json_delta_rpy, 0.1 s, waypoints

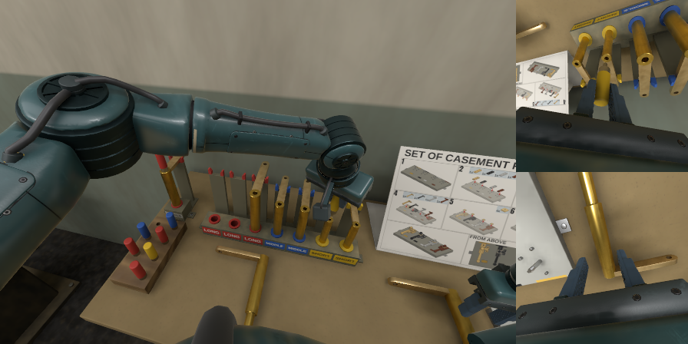R 188 -488 72, 0 0 -100, 40 92 0, 46. L 411 -243 218, 26 -34 -90, 79 61 0, 20. Base. Camera 114 -14 571, 76 -12 -64, -16 -99 0

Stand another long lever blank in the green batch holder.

{"right": {"position": {"x": 3.3, "y": 1.5, "z": -16.9}, "rotation": {"roll": 0.5, "pitch": 0.2, "yaw": 0.1}}, "left": {"position": {"x": 0.1, "y": 1.0, "z": -6.0}, "grip": 0.00}, "base": {"forward": -0.2, "left": 0.4, "turn_left": 0.0}}
